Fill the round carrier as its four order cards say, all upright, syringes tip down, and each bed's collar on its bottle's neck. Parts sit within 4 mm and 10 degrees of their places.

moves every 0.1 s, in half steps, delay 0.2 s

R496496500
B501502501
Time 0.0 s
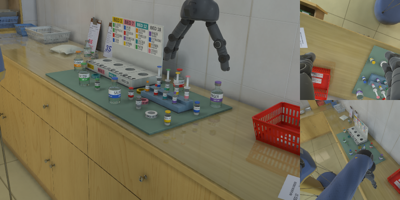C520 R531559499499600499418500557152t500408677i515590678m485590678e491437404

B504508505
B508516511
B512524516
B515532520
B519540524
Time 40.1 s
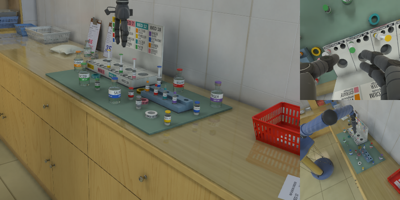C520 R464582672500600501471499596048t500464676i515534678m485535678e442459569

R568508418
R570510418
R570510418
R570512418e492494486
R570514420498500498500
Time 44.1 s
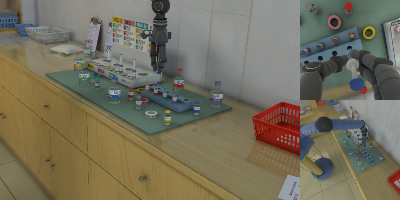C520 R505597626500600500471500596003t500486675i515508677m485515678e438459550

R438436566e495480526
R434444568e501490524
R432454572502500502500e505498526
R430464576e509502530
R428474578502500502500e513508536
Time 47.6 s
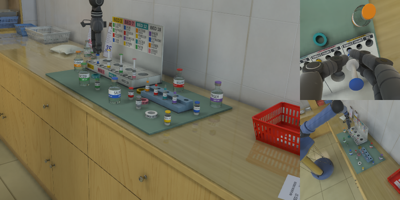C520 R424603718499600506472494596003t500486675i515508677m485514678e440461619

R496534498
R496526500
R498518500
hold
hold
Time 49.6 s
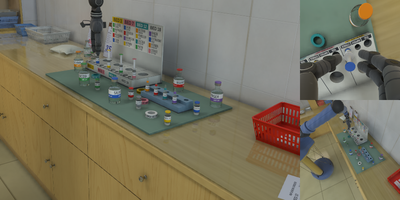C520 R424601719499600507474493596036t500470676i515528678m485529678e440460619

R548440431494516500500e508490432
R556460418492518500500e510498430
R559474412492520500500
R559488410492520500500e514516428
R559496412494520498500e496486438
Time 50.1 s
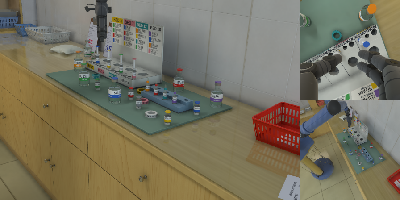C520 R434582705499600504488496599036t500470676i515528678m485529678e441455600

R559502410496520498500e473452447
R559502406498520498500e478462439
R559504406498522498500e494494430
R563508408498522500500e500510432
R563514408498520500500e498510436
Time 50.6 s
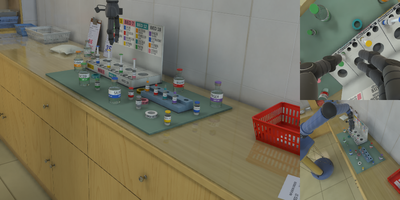C520 R448581683500600500504500600036t500470676i515528678m485529678e439450579

R561514410498520498500e494504442
R559514412498520498500e491502448
R559518412498520498500e493504454
R558524414500520498500e495506460
R560528416500518498500
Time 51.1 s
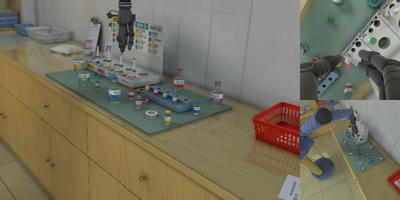C520 R467585656499600500526500597036t500470676i515528678m485529678e436451560

R562536418500516498500
R562542422498516498500
R558544428498514500500
R554544434500510498500
R539534449500508498500
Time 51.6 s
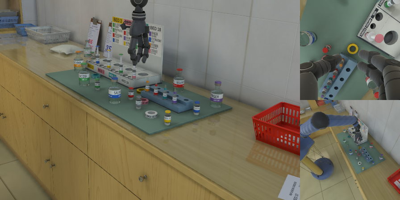C520 R484595634500600500542500591036t500470676i515528678m485529678e435453550

R521520469
R508506484
hold
hold
hold
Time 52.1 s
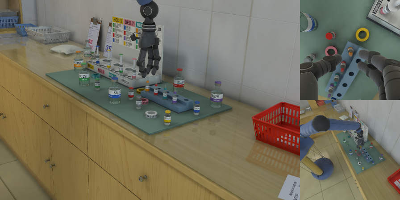C520 R494604622499600500548500588036t500470676i515528678m485529678e436456547

R498514500t500503500i500497500m500497500
R498532500t500505500i500495500m500496500
R498546498i500495500m500496500
R498552498t500505500i500495500m500496500
R498544498t500505500i500495500m500496500
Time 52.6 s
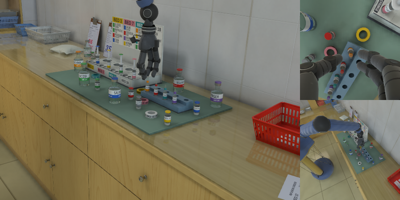C520 R494608622500600500547500588031t500473676i515526678m485526678e437458548

R498530498i500495500m500496500
R498516498t500504500i500495500m500496500
R496508498t500504500i500495500m500496500
Rt500504500i500495500m500496500
Rt500504500i500495500m500496500
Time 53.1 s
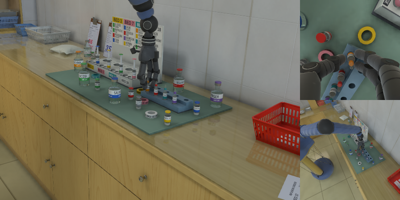C520 R494619622500600500547500588018t500479676i515519678m485521678e441465550

Rt500504500i500495500m500496500
R498496500t500504500i500495500m500496500
Rt500499500i500499499m500496500
R498494498t500501500i500498499m500499500
R498484498t500505498i500496498m500498499e500496508
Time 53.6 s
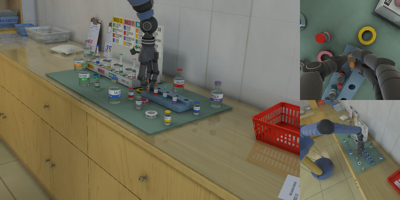C520 R494619622500600500547500588007t500485677i515512679m485515678e441465550

R498468500t500509497i500494498m500497498
R496442502t500507497i500495498
R492422506i500494498
R488412514m500496499
R481412521t500506498
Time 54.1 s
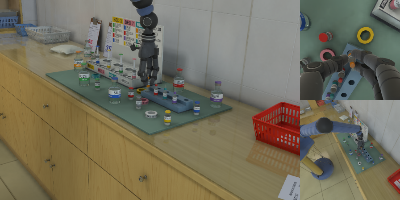C520 R494613622500600500547500588004t500486676i515512678m485514677e439461549

R477414533t500507497i500493497m500495498
R473420539502500500500t500508497i500492497
R467428547
R460436553502500498500e494482516
R456448563504500498500e499488520
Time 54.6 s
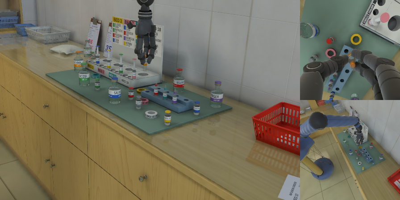C520 R490592628501600500548499588004t500486676i515511678m485514677e432450547

R450458569
R448474575
R446492574502500500500
R452516569504500500500
R460536559
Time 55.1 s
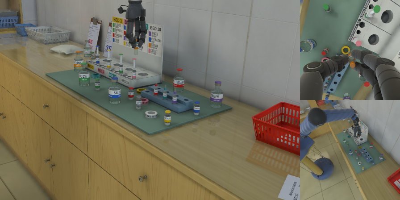C520 R477577648502600502547497588003t500487676i515511678m485513677e432447553

R475562539504500500500
R489580522504500498500e533554523
R502586506e532554517
R506582496e528550513
R506560492e522542507
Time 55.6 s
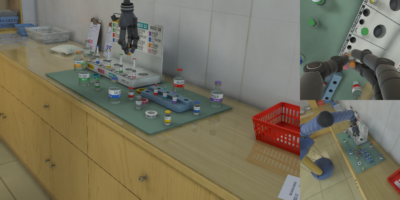C520 R469588661502600504548495588003t500487676i515511678m485513677e440457561

R504534494e514528502
R500512496
hold
hold
hold
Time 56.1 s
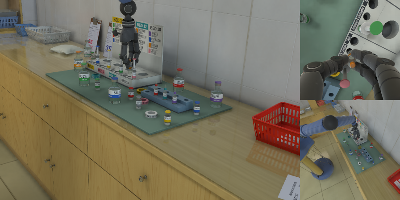C520 R471605661503600505547494588003t500487676i515511678m485513677e444465563

hold
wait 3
R496502496498500502500
R496510496496500504500
R498514498
R498514498
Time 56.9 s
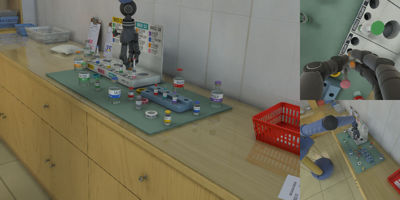C520 R471606661502600505547495588003t500487676i515511678m485513677e445465563

R498520498
R498526498
R498526498
R498520498
hold
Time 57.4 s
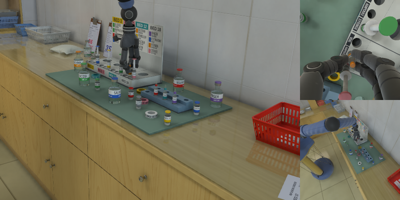C520 R471612660501600503548497588003t500487676i515511678m485513677e447470565

R496500498
hold
hold
Rt500505498i500494498m500497499
R498498500500498500500t500502499i500498499m500499499
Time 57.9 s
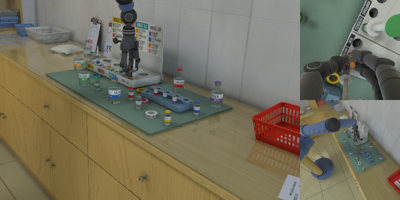C520 R471615660501600504548496588003t500487676i515511678m485513677e447471565

Rt500499500i500501500m500501500
Rt500498500i500502500m500502500
Rt500497500i500503500m500503500
R496496498t500496500i500505500m500505500
R496482504t500488500i500516500m500514501
R494462510500502500500t500487501i500518500m500517501
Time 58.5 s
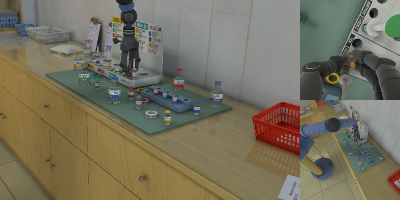C520 R471615661501600503547496588008t500484676i515513678m485515677e448472566

R488430512t500490500i500511500m500509501
R486404506i500503500m500502500e480456497
R498394486498500500500e470440485
R511402458e465438475
R530424433496500502500
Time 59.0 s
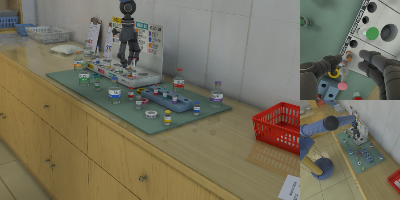C520 R469602663501600503547496588037t500470676i515530678m485530678e444465564

R546448417494500502500
R557482412
R561508412
R561522412
R560528414
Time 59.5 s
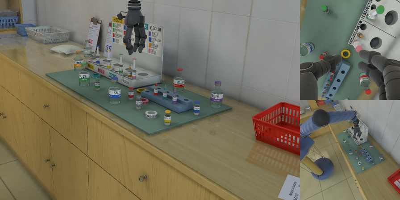C520 R479585645500600500548499588037t500470676i515529678m485529678e435450554

R558530414
R558532414e502510490
R560532414
R560532416
R560532416
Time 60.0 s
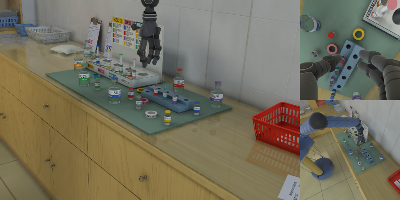C520 R496594622500600500547500588037t500470676i515529678m485529678e433451547

R556530420
R540522441
R523512467
R508502486
hold
